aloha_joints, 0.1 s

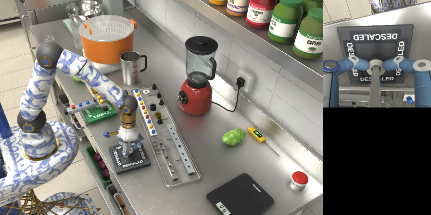R joints 28 18 -8 113 2 50 -87, 383 -234 53, -4 0 -100, 65 76 -2, 29, tips 0 -24 133, 19 9 133, -20 10 132. Torso joints 521. Base. Camera 27 -1113 1107, 38 65 -65, 87 -49 2
[0.493, 0.319, -0.142, 1.976, 0.033, 0.880, -1.511, 0.20, 0.000, -0.024, 0.133, 0.019, 0.009, 0.133, -0.020, 0.010, 0.132, 0.521, 0.000, 0.000, 0.000]

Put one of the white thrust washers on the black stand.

[0.493, 0.320, -0.142, 1.976, 0.032, 0.879, -1.509, 0.10, 0.000, -0.022, 0.133, 0.018, 0.009, 0.133, -0.018, 0.008, 0.132, 0.521, 0.000, 0.000, 0.000]
